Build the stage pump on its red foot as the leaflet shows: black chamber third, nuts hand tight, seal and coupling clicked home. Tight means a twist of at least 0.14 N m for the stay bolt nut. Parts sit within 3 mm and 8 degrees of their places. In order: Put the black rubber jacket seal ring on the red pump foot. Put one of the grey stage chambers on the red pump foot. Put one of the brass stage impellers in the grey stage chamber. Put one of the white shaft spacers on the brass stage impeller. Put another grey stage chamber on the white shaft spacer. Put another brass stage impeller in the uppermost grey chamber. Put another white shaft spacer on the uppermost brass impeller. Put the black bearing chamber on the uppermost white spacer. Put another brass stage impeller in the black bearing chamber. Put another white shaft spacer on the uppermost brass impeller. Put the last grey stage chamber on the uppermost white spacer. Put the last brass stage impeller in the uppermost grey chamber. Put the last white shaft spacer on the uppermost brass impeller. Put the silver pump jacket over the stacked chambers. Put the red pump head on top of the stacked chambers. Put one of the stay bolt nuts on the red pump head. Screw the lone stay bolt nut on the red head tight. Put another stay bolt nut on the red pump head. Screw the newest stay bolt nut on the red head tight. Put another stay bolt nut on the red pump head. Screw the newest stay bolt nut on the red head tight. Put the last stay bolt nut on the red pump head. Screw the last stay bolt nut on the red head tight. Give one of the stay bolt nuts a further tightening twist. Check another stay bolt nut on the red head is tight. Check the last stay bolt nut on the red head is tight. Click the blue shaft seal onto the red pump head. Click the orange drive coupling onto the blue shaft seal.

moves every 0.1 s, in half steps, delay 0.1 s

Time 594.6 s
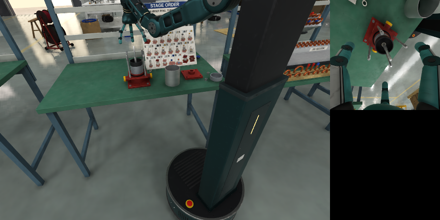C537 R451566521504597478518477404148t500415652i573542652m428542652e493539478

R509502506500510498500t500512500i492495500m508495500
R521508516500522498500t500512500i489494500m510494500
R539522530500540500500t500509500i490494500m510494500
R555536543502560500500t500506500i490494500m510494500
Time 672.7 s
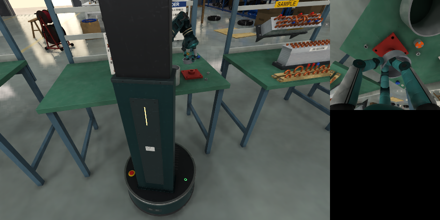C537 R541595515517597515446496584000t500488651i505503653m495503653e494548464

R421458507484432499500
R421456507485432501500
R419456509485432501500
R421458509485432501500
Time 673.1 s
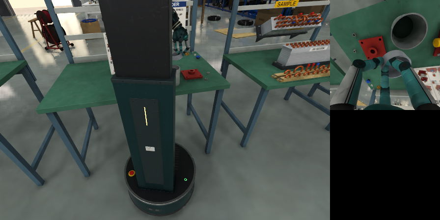C537 R524586517511599511412504548000t500488651i505503653m495503653e489549458

R421458507485432503500
R423458508487432504500
R423458508489432506500
R425460508489432506500
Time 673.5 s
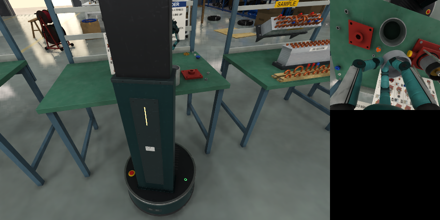C537 R507577519506600504400506499000t500488651i505503653m495503653e487549457

R427462509491432506500
R427464509491432506500
R429466507491432506500
R430466505493432507500
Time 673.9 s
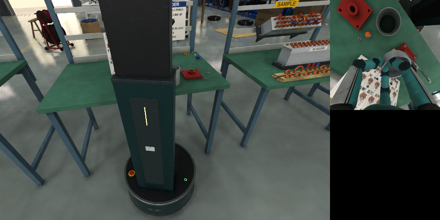C537 R491569521501600498413500451000t500488651i505503653m495503653e485549459

R432468505494432509500
R432472505494432509500
R434476506494432509500
R432478505494432509500
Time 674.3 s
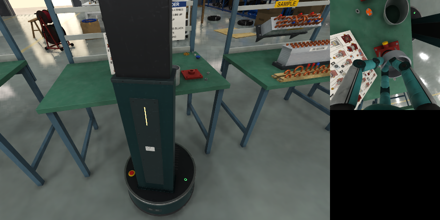C537 R477563522499600494447494415000t500488651i505503653m495503653e483548463

R430482505492432509500
R426486504491432506500
R420498503485436503500
R420510501484446501500
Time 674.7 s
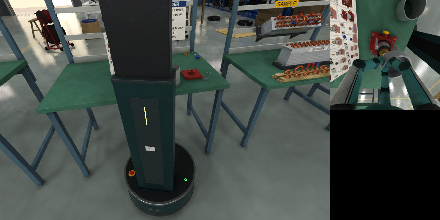C537 R461559523499599487495487401000t500488651i505503653m495503653e479547469

R441518499485464501500
R464520499490480500500
R484512499494492501500
hold
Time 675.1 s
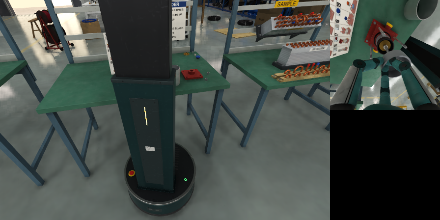C537 R450563523504597477519477404000t500488651i505503653m495503653e475545474

R502500498
hold
R500504500
R500516500
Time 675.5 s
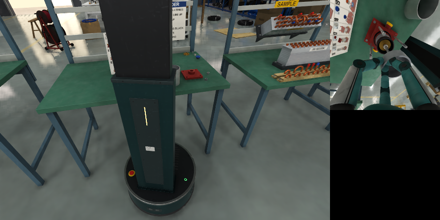C537 R450563523504597477519477405000t500488651i505503653m495503653e475545474

R500534500498502500500
R500562500496502499500
R502586500496500499500
R502590500496500499500
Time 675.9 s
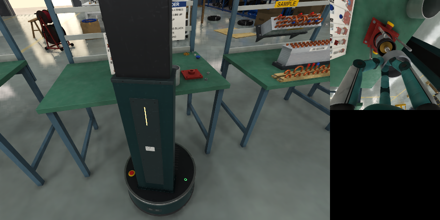C537 R450573523504597475518474405000t500488651i505503653m495503653e476546471

R500580500
R500558500
R500536500500500500500
R500518502
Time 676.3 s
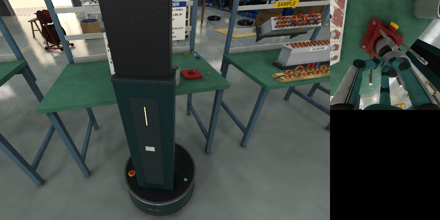C537 R450588523504596473518473405000t500488651i505503653m495503653e479547466

R500510502
R500504500502500500500
R500502498504500501500
R501500496506500501500
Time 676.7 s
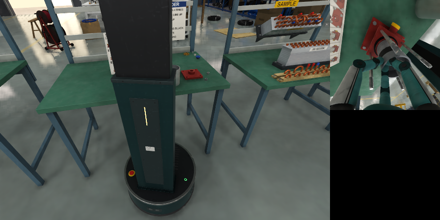C537 R450590523504596474518473405000t500488651i505503653m495503653e479547465

R501500494
R501502496502500502500
hold
hold
